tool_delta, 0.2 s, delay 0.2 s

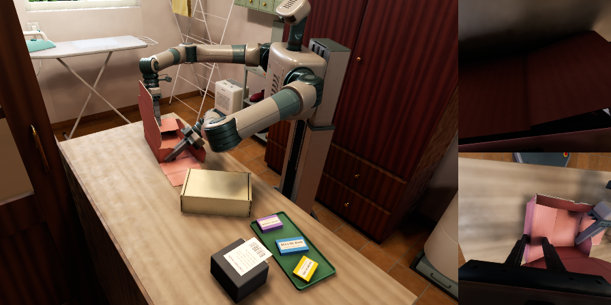R -300 688 1262, 12 96 -26, 43 -29 -85, 41. L -220 747 1058, -72 59 -38, 47 0 -88, 2. Base. Camera 767, 3 55 83, 100 -6 0

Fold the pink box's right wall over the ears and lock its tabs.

R501490523517502499495 L507500504500504501498 B500500500
